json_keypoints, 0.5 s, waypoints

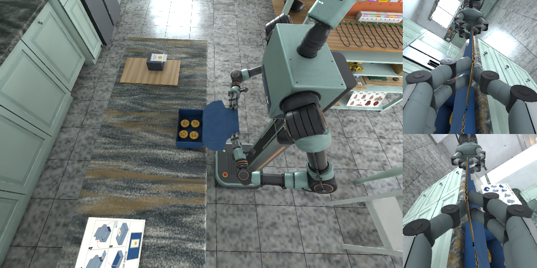R 201 -91 1021, 12 99 -7, 51 0 86, 0, tips 0 -9 145, 12 5 146, -12 6 147. L 202 93 1021, 11 -99 -7, -51 0 -86, 0, tips 0 9 145, 12 -5 145, -12 -6 146. Base. Camera 413 538 1910, -2 -45 -89, -100 -2 3
{"right": {"points": [186.5, -210.0, 1028.8, 195.4, -91.0, 1012.4, 205.6, -91.1, 1029.6], "thumb": [0.0, -8.7, 145.1], "index": [11.5, 4.8, 145.9], "middle": [-11.5, 6.2, 146.8]}, "left": {"points": [189.0, 212.5, 1028.4, 196.7, 93.4, 1012.0, 207.0, 93.4, 1029.2], "thumb": [0.0, 8.7, 144.5], "index": [11.5, -5.0, 145.2], "middle": [-11.5, -6.3, 146.3]}, "base": [0.0, 0.0, 0.000]}

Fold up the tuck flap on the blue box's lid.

{"right": {"points": [203.1, -210.6, 1042.7, 203.0, -91.3, 1026.5, 218.9, -91.3, 1038.7], "thumb": [0.0, 13.1, 132.3], "index": [11.5, -11.3, 138.0], "middle": [-11.5, -13.5, 136.8]}, "left": {"points": [205.4, 213.4, 1041.5, 205.0, 94.0, 1026.2, 220.9, 94.0, 1038.4], "thumb": [0.0, -11.9, 133.5], "index": [11.5, 8.6, 137.6], "middle": [-11.5, 12.5, 136.3]}, "base": [0.1, 0.0, 0.000]}
